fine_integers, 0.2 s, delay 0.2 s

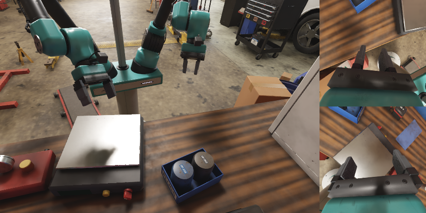R 607 -179 1078, 66 16 -73, 56 -76 34, 94. L 550 188 1079, 46 -31 -83, -62 -79 -5, 36. Camera 1082 -161 1431, -69 29 -66, 36 93 3
60739,-17922,107775,26246,10492,11017,9400,54958,18835,107905,27075,-9568,8496,3556

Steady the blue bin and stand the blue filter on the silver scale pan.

66476,-13171,106582,25005,11307,15077,9400,59695,17369,105509,26080,-7301,10667,1356
